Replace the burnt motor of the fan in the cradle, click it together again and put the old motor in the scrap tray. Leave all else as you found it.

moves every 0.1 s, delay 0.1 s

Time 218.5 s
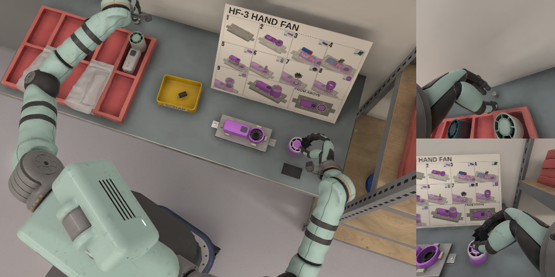C573 R568788338445569546565501576030t513516605i517559605m503559605e549783236 L436783447508600500511499401027t513481605i518441606m503441605e384753370

L484523524501502506500
L489520516501501504500
L495516508
L498513502501500501500
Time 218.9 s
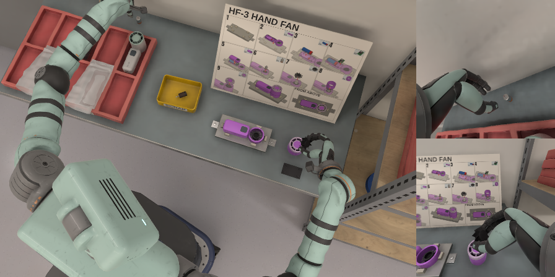C573 R568788338445569546565501576030t513516605i517559605m503559605e549783236 L430793457501600499509499400027t513481605i518441606m503441605e390752371

L499507499
hold
Rt500513498i500492498
hold
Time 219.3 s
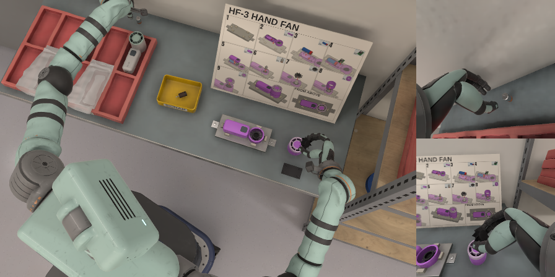C573 R568788338445569546565501576030t513516605i517559605m503559605e549783236 L429796458500600500509500400027t513481605i518441606m503441605e390753371

hold
hold
hold
L501498498
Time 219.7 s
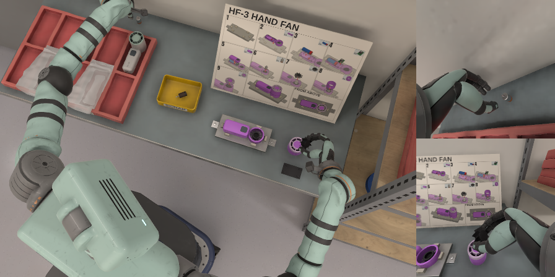C573 R568788338445569546565501576030t512516605i517559605m503559605e549783236 L429796458500600500509500400027t513481605i518441606m503441605e390753371

hold
hold
hold
L506505499
L512512499500501501500
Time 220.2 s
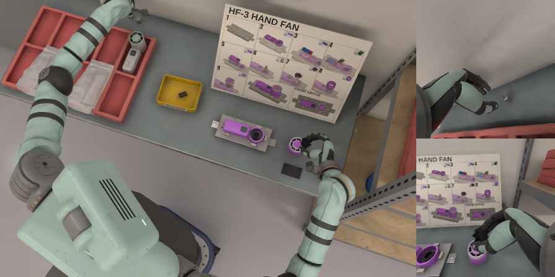C573 R568788338445569546565501576030t512516605i517559605m503559605e549783236 L430797458500600500509500400027t513481605i518441606m503441605e392754371

L510514499
L505513499500500500500t500496500i500504500m500503500
L501513499t500494500i500506500m500505500
L500512498i500506500m500505500
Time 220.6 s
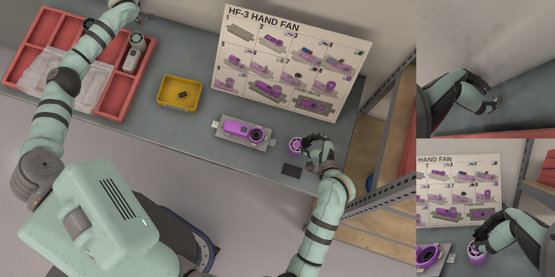C573 R568788338445569546565501576030t512516605i517559605m503559605e549783236 L434803458500600500508500400023t513479605i518443606m503443605e397755371

L499507498t500495500i500507500m500505500
Lt500495500i500507500m500505500
Lt500495500i500507500m500505500
Lt500497500m500506500
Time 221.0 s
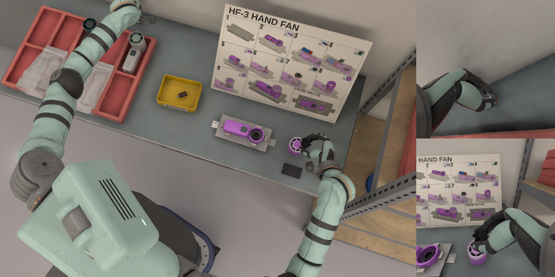C573 R568788338445569546565501576030t512516605i517559605m503559605e549783236 L434807458500600500508500400011t513473605i518450606m503449606e397756370

Lt500497499i499504498m500501499
Lt500492497i499506497m501502498
Lt501487496i499508497m501502498
Lt501486495i499509497m500503498
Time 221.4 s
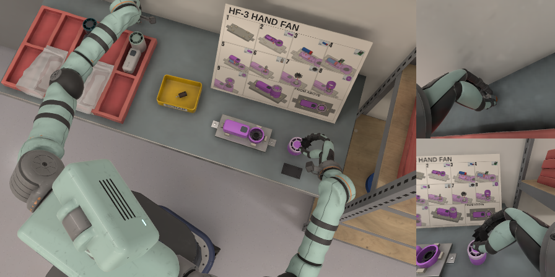C573 R568788338445569546565501576030t512516605i517559605m503559605e549783236 L434807458500600500508500400009t513473605i518452606m503450605e397756370

L500496499
L500486499m500505498
L499475498t500491497i500502499m501508497
L500469497i500504498m501502499
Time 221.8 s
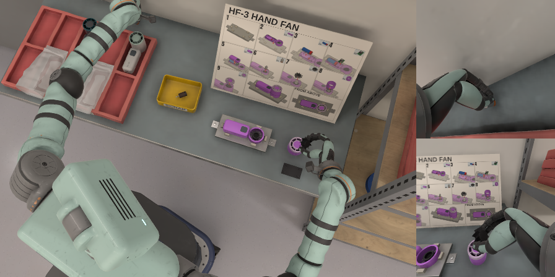C573 R568788338445569546565501576030t512516605i517559605m503559605e549783236 L434803458500600500508500400000t513465602i517458604m503453604e396755371

L503468494
L510470487500501499500t500502502i501501501m500501502
L518474478500502499500t500501502m499501502e493497500
L525480470499503498500
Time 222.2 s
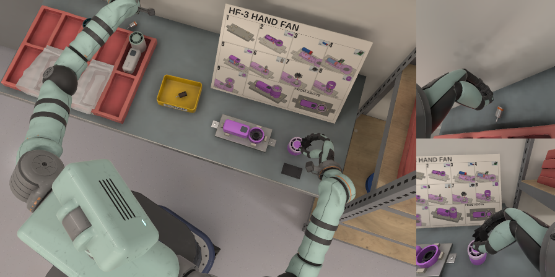C573 R568788338445569546565501576030t512516605i517559605m503559605e549783236 L437790454501600500507500400000t513466603i518457605m504455604e392753371

L530485466499503498500t500497501m500503501
L530489466499503498500t500499499i499502499m501500500
L518494478t501493498i499506498m500502499
Lt501488496i499509497m500504498
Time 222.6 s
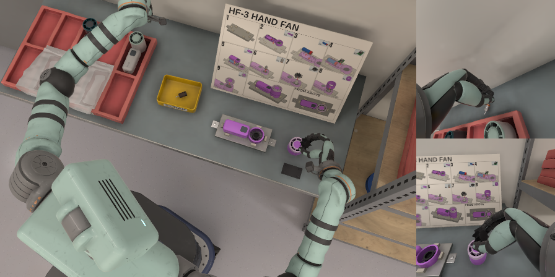C573 R568788338445569546565501576030t512516605i517559605m503559605e549783236 L450785440503600500503500400000t513466604i518457605m504456605e391755370

L501499498t501493498i499505498m500502499
L500499499t501497499i499503499m500501500
L497499500500499499500t501499499i499502499m500499500
L493500502501495498500t501504500i500495501m500493501
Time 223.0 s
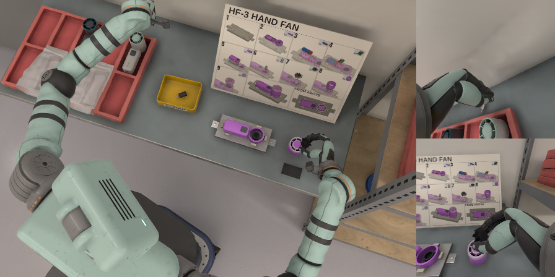C573 R568788338445569546565501576030t512516605i517559605m503559605e549783236 L450785440503600499503499400000t512466604i517459605m503458604e391755370

L488503505502491497500t501511500i501485501m500486501
L484505508502487496500t501514500i501481501m500484501
L482506510502484495500i500484499
L481507510502484495500t500507500i500491499m500494500
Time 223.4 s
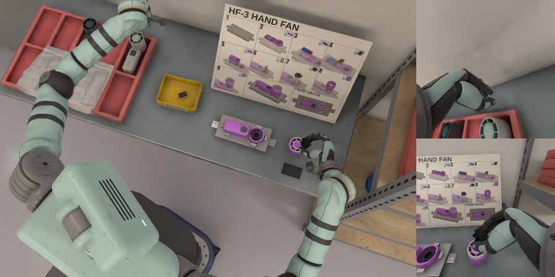C573 R568788338445569546565501576030t512516605i517559605m503559605e549783236 L445787443509600502519501402019t512477604i518445606m503444605e390757369

L481507510502484495500
Rt501514497m501496499 L480507510503484495500
L480507509503484495500
L481506509503483495500
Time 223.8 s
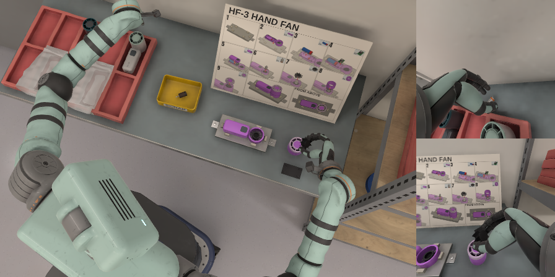C573 R568788338445569546565501576030t512516605i517559605m504559605e549783236 L436791448516598509543501410028t512481604i518440605m503440605e388759368

L483507509502484495500
L486508507502488496500
L491509504502492497500
L495513501501496499500
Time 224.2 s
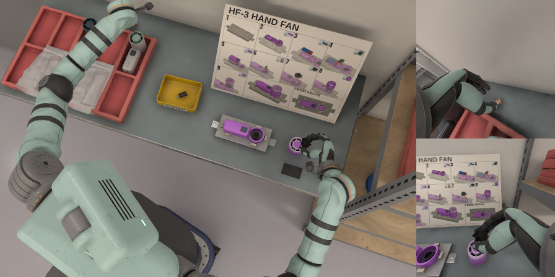C573 R568788338445569546565501576030t512516605i518559605m504560605e549783236 L430795453520597515561500421029t512481604i518440605m503440605e389760368

L497513500
L499507499
hold
hold
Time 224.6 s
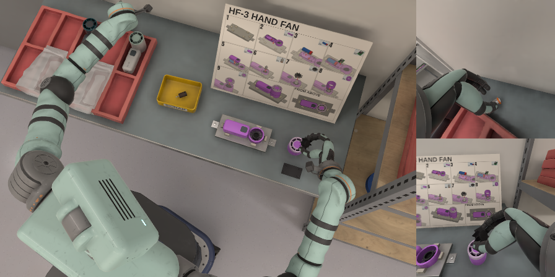C573 R568788338445569546565501576030t512516605i518559605m504560605e549783236 L429800453520597516563500422029t512481604i518440605m503440605e389761367

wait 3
L499498499
hold
L499498499
Rt502513497m500495498 L499498499
hold
hold
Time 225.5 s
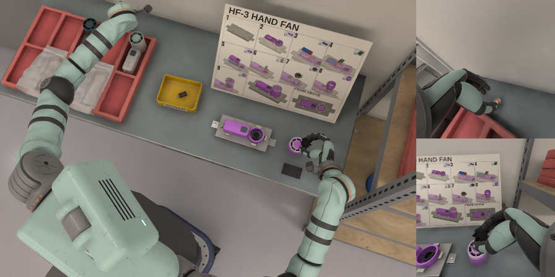C573 R568788338445569546565501576030t513516605i518559605m504559605e549783236 L429800453520597516562500422029t512481604i518440605m503440605e389761367

L498506500
L497514501500501500500
L497515500
L498513499t500496500i500503500m500503500
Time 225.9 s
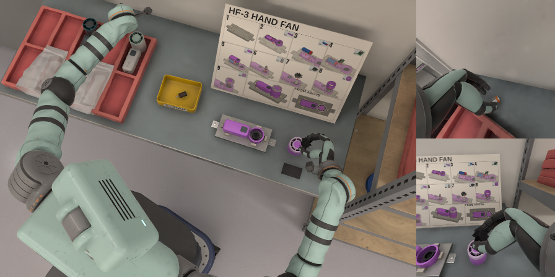C573 R568788338445569546565501576030t513516604i517559605m504559605e549783236 L428805454520597516562500421029t512481604i518440605m503440605e389763367

L499511499t500494500i500505500m500505500
L499509499i500505500m500505500
L500505499t500495500i500505500m500505500
Lt500496500i500505500m500505500
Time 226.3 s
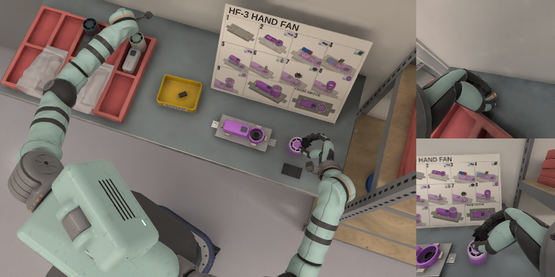C573 R568788338445569546565501576030t513516604i517559605m504559605e549783236 L428809454520597516562500421017t513475604i518445605m503445605e390764366

Lt500496500i500505500m500505500
Lt500496500i500506500m500506500
Lt500501500i500504500m500500499
Lt500495499i500503499m500502499
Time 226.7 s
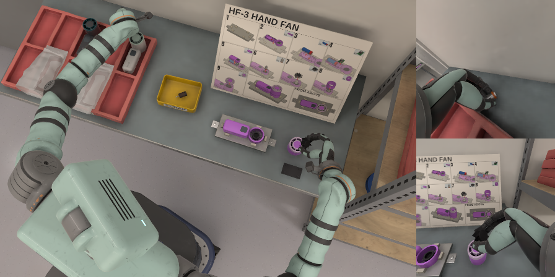C573 R568788338445569546565501576030t513516604i517559605m504559605e549783236 L428809454520597516562500421012t513475605i518450606m503449606e390764366

Lt501489496i500505497m500503498
Lt501485495i499506497m500504498
hold
Li499508497m500505498
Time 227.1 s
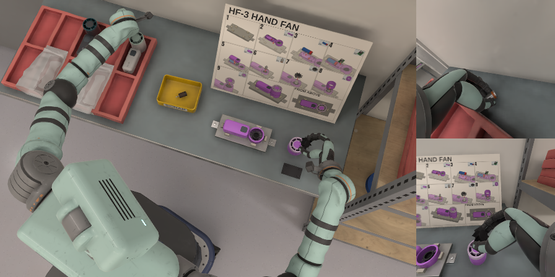C573 R568788338445569546565501576030t513516604i517559605m504559605e549783236 L428810454520597516562500421010t513472604i517449605m503449605e390764366

L499496498t501488496
L499486498
L499475499e497490505
Rt500513498m500496499 L500469499
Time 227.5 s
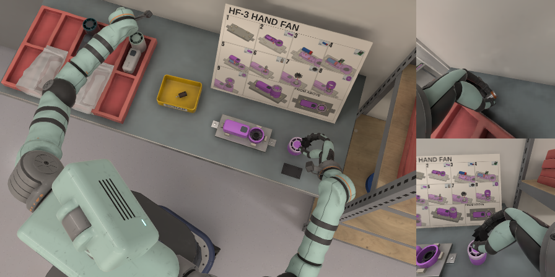C573 R568788338445569546565501576030t513516604i517559605m504559605e549783236 L428804454520597516562500421010t513472604i517450605m503449605e389762367

L501467497
L502467493500502501500
L504469488501505504500
L507470481503509507500
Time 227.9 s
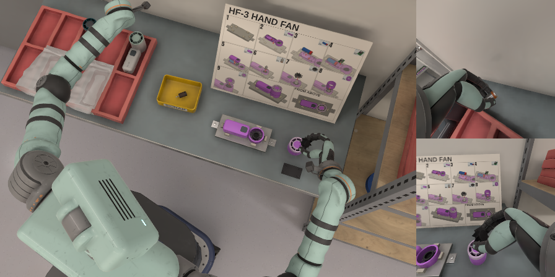C573 R568788338445569546565501576030t513516605i517559605m503559605e549783236 L429791451518597516559503419010t513472604i517450605m503449605e386759368

L509470476503511510500
L511471471503512511500
L514473467503513511500e493498500
L518478463503513511500e497500499
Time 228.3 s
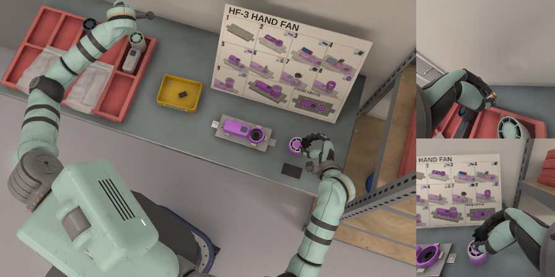C573 R568788338445569546565501576030t513516605i517559605m503559605e549783236 L434778439506598520542516410010t513472604i517450605m503449605e381759367

L520483460503512511500e502504498
L517489466503512511500
L513495475503513511500
L511497479503513511500
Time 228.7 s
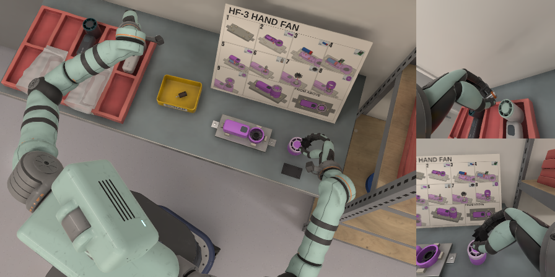C573 R568788338445569546565501576030t513516605i517559605m503559605e549783236 L441773425494596526520527406010t513472604i517450605m503449605e381760366

L511498479503513511500
L512498479503513511500
L512498478503513511500
L513498476503512511500
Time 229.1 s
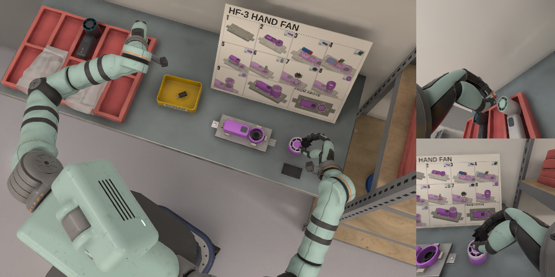C573 R568788338445569546565501576030t513516605i517559605m503559605e549783236 L446773416483593533496533406010t513472604i517450605m503449605e381761366

L513499476504512511500
L514500476504513511500e504498502
L514501475503513510500e506498502
L513501474503513510500t500488496i500507498e508502501
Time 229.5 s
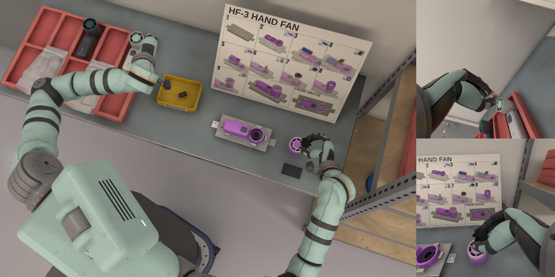C573 R568788338445569546565501576030t513516605i517559605m503559605e549783236 L452773406475587543472536411010t513472604i517450605m503449605e383761366

L513502474503512511500e509502501
L513502475503512511500
L514502476504513511500
L513503477504513511500
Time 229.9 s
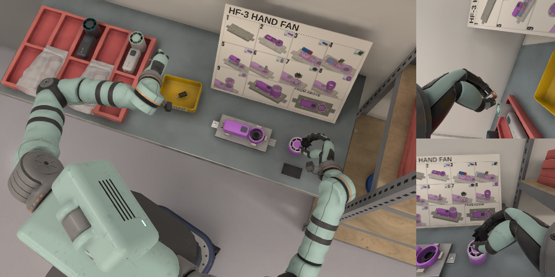C573 R568788338445569546565501576030t513516605i517559605m503559605e549783236 L458775395470579554449534421010t512472604i518450605m503449605e387762367

L512503478503512511500
L511504478503512510500
L511504479503513510500
L510504481503513511500e508493505
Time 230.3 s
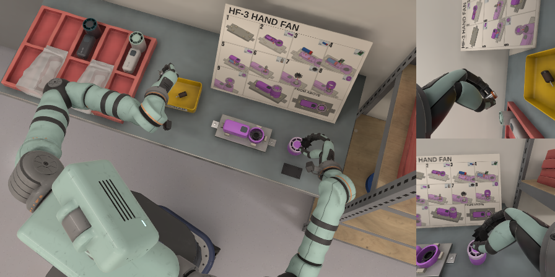C573 R568788338445569546565501576030t513516605i517559605m503559605e549783236 L464777386469571564429528435010t512472604i518450605m503449605e391763367

L511506480504513511500e510494504
L516512473503512510500e518504499
L521517466503512510500e526511494
L522522466503512510500e526511493
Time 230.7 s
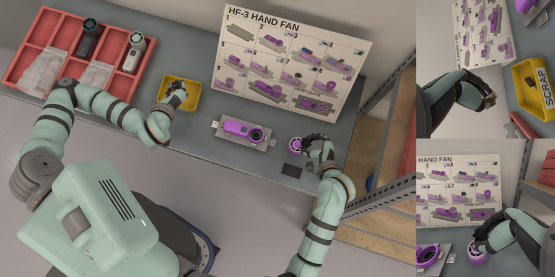C573 R568788338445569546565501576030t513516605i517559605m503559605e549783236 L471782374471562573414518452010t512472604i518450605m503449605e399765366

L520526469503512510500e525506495
L518529473503513511500e523502496
L517530477503513511500e521500497
L513526482503510508500e518498498
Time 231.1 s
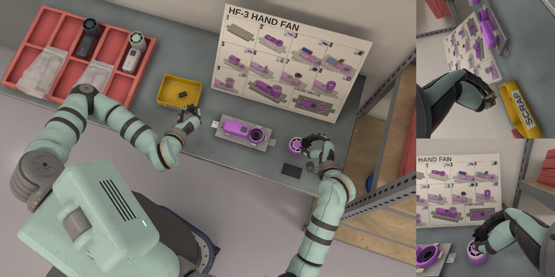C573 R568788338445569546565501576030t513516605i517559605m503559605e549783236 L480795363477552582405505470010t512472604i518450605m503449605e409767364

L508522487501507505500e513498498
L504519493500504503500e507499498
L501517497e504501498
L499510499
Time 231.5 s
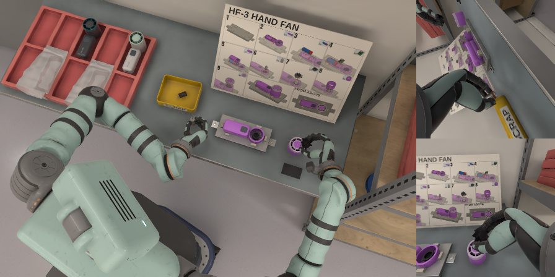C573 R568788338445569546565501576030t513516605i517559605m503559605e549783236 L483805359479549584403500476010t512472604i518450605m503449605e413768362

hold
hold
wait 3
L498499500
hold
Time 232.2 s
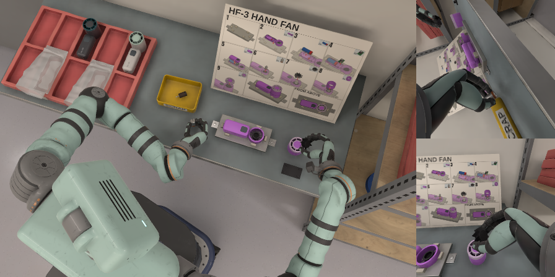C573 R568788338445569546565501576030t513516605i517559605m503559605e549783236 L483805359479550584403500476010t512472604i518450605m503449605e413768362

hold
hold
L499501499504500501500
L499504498508500502500
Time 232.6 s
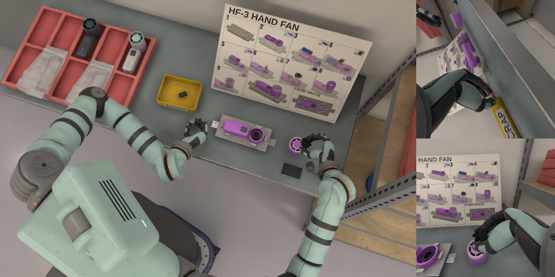C573 R568788338445569546565501576030t513516605i517559605m503559605e549783236 L483806359479548585403500476010t512472604i518450605m503449605e413768362

L500505498509500502500
L500504499508500502500t500491497i500506498m501503499
L499504499t500497499i500502499m500501499
L499504499501501500500t500501500i500499500m500499500
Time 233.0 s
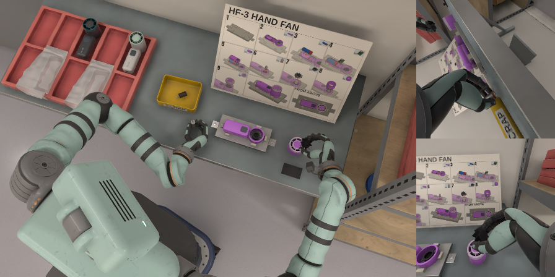C573 R568788338445569546565501576030t513516605i517559605m503559605e549783236 L483808359478538590403500476011t512473604i518450605m503449605e415771359

Lt500501500i500498500
Lt500501500i500498500m500498500
Lt500502500i500497500m500497500
Lt500506500i500494500m500494500
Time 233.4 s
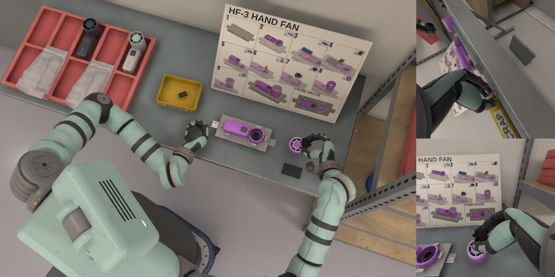C573 R568788338445569546565501576030t513516605i517559605m503559605e549783236 L483809359478538590403500477015t512475604i518447605m503446605e415771359

Li500494500m500494500
hold
L499495500497498498500
L499490500493496496500i500499500
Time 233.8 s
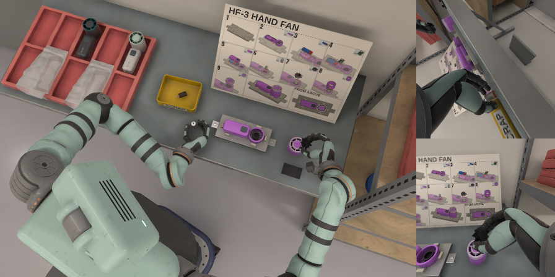C573 R568788338445569546565501576030t513516605i517559605m503559605e549783236 L483809359478540589403501476026t512480604i518441605m503441605e415771359

L499487500490495494500e496497504
L499486501487495493500
L499490501486494492500
L499494501487494492500
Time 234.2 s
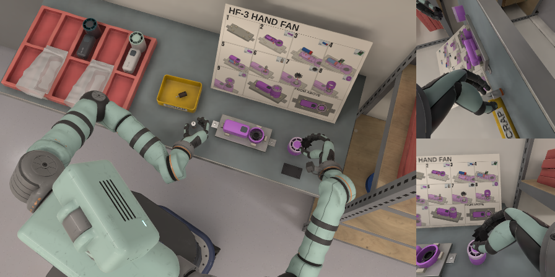C573 R568788338445569546565501576030t513516605i517559605m503559605e549783236 L483805359476558578406505467027t512480604i518441605m503440605e412771361

L499495501487494493500
L499496501487494493500
L499497501487494492500
L498496501486494492500e492496504
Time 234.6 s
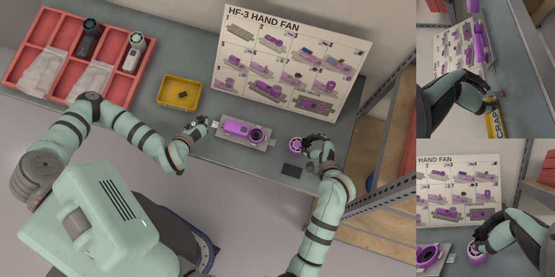C573 R568788338445569546565501576030t513516605i517559605m503559605e549783236 L484804359477575562410508457027t512480604i518441605m503440605e409772361

L498496501486494492500
L499497502487494492500
L498497502487494493500
L498497501486494493500
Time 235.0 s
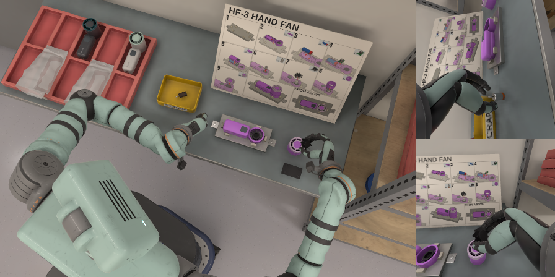C573 R568788338445569546565501576030t513516605i517559605m503559605e549783236 L483803359482589542415507447027t512480604i518441605m503440605e405771362

L498497501486494492500
L498497502487494492500
L499497502487494492500e489496503
L498498501486494492500
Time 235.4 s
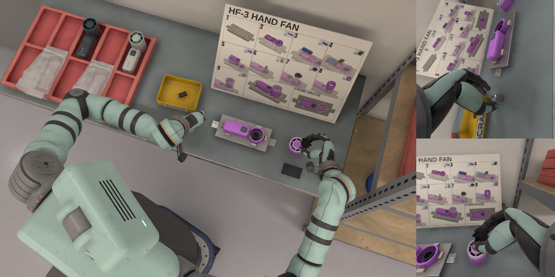C573 R568788338445569546565501576030t513516605i517559605m503559605e549783236 L483803360490597521422505438027t512480604i518441605m503440605e400771362

L498498501487495493500
L498497502489495494500
L499498501491496495500
L499499500494497496500
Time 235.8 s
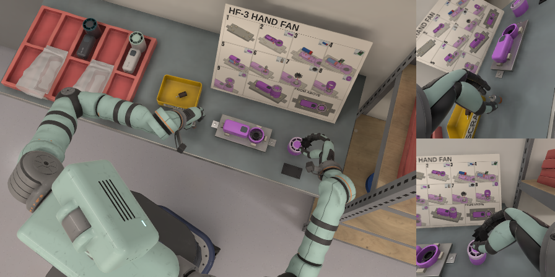C573 R568788338445569546565501576030t513516605i517559605m503559605e549783236 L483803360498600503427500432027t512480604i518441605m503440605e395771363

hold
hold
Rt500514497
hold
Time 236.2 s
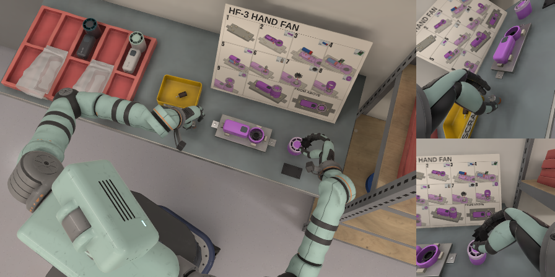C573 R568788338445569546565501576030t513516605i517559605m503559605e549783236 L483803360500600500428500431027t512480604i518441605m503440605e395771362

hold
L499502500499500500500
L498506501t500497500i500502500m500503500
L498507501t500495500i500504500m500505500
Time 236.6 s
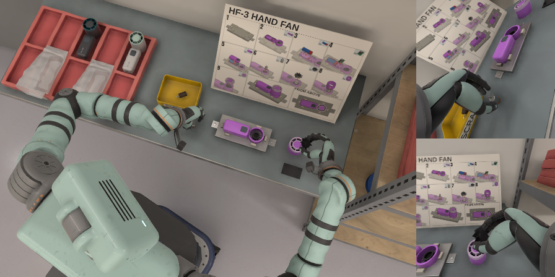C573 R568788338445569546565501576030t512516605i517559605m503560605e549783236 L483804360500600499428499431026t512480604i518441605m503441605e394771362

L499506500i500504500
L499503500t500496500i500505500m500505500
Lt500496500i500505500m500505500
Li500505500m500505500
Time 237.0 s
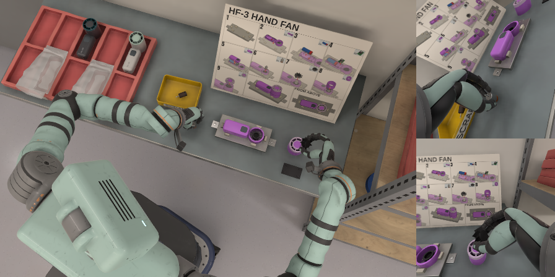C573 R568788338445569546565501576030t512516605i517559605m503560605e549783236 L483807360500600499428499431015t512475604i518447605m503447605e394772361

Lt500496500i500505500m500505500
Lt500501500i500501500m500505500
Lm500505500
L499499499t500498500i500502500m500501500
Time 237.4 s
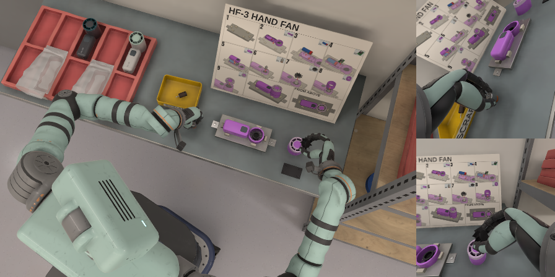C573 R568788338445569546565501576030t512516605i517559605m503560605e549783236 L483806360500600500428500431011t512475605i518449606m503453606e394772361

Lt501492498i500505499m501500499
Lt501490498m501500499
Li499506498m500502499
L499496499t501491498i499507498m500503499
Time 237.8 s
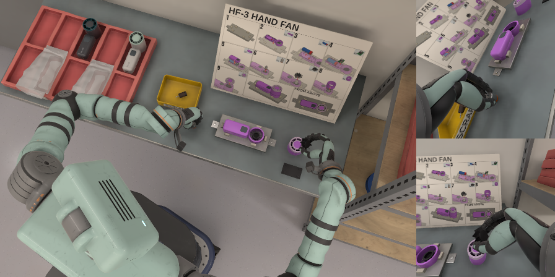C573 R568788338445569546565501576030t512516605i517559605m503560605e549783236 L483807360500600500428500431009t513472605i518449606m504452605e394772361

L499487499t501491497
L500476500
Rt502513497 L503471499i499507497
L508471498500499500500m500503498
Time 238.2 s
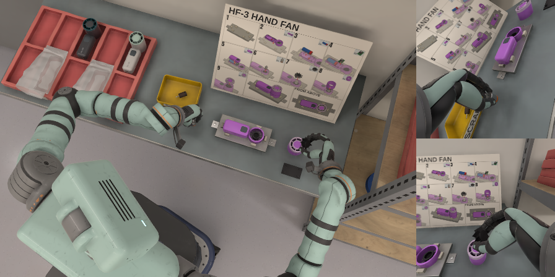C573 R568788338445569546565501576030t512516604i517559605m503560605e549783236 L484798360500600500428500431008t513472604i518450606m503452605e396769364

L519479495498494498500
L532488493497489495500t501490497
L541495492497486494500t501489497i500508498
L545498491497485494500t501488496i500509497
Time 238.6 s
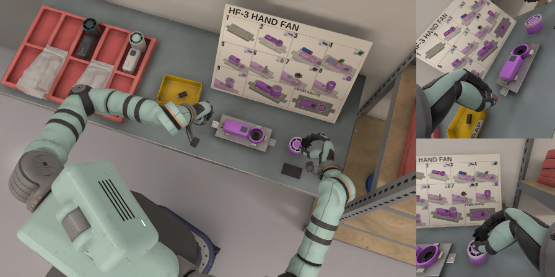C573 R568788338445569546565501576030t513516604i517559605m503560605e549783236 L497793358506600496439500421008t513472604i517450605m503453605e411768362

L546498490497485494500
L546498489497486493500e545498483
L546499490497486493500e543495481
L544499491497485493500e541494479
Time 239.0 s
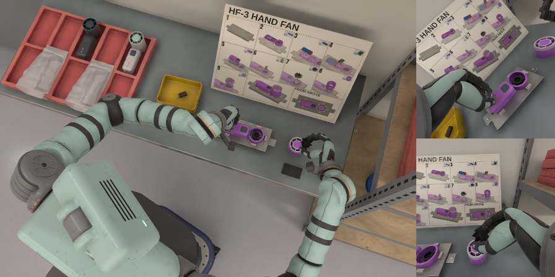C573 R568788338445569546565501576030t513516604i517559605m503560605e549783236 L519793353515599493458500409008t512472604i518450605m503452605e431768354

L536501491498487494500
L526504493499491495500
L514510497499495496500
L504514499
